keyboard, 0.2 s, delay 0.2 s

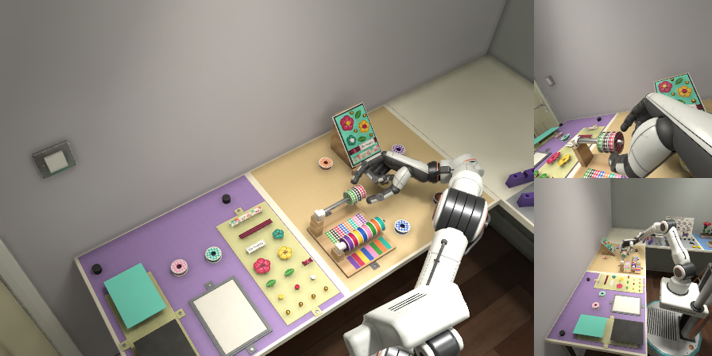R 287 1242 995, -78 49 -39, -54 -21 82, 32, tips 21 29 177, 22 104 178, 9 62 103, -14 58 89, -31 56 81. Base. Camera 2147, 0 77 64, 100 0 0

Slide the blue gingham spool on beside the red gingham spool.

> d18 r4 w3 i2 l5 x1 ring 0 -1 1 little -1 0 1
